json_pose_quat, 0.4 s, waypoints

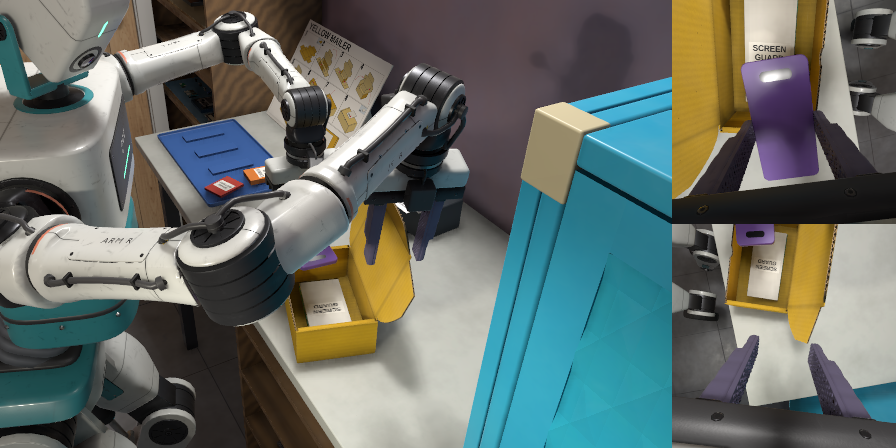R 515 -183 257, -3 20 -98, 100 0 -3, 60. L 424 58 120, 0 1 -100, -98 -19 0, 69. Base. Camera 285 -853 780, 17 81 -56, 98 -19 2
{"right": {"position": [0.515, -0.183, 0.257], "rotation": [0.083, -0.703, -0.703, -0.063], "gripper": 0.060}, "left": {"position": [0.424, 0.058, 0.120], "rotation": [0.001, -0.773, 0.634, 0.003], "gripper": 0.069}, "base": [0.000, 0.000, 0.000]}

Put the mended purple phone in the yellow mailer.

{"right": {"position": [0.515, -0.183, 0.258]}, "left": {"position": [0.449, -0.020, 0.111], "rotation": [-0.002, -0.706, 0.709, -0.002], "gripper": 0.059}}
